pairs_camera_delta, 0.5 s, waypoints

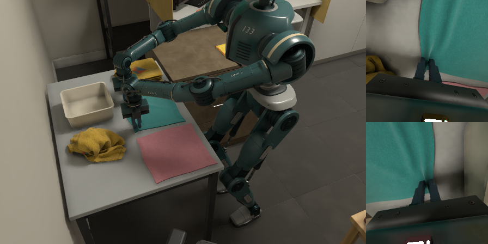R -261 -108 1548, 0 73 69, -95 22 -24, 13. L -199 14 1416, 0 73 69, 95 -21 23, 11. Base. Camera 988, 0 -73 -68

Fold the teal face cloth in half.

R: position x=+0 y=+2 z=+4 rotation rx=-0.1 ry=+0.0 rz=-0.2 grip=-4 | L: position x=+1 y=+3 z=+3 rotation rx=-0.2 ry=-0.1 rz=-0.5 grip=-3 | base forward=+0 left=+0 turn_left=+0.0
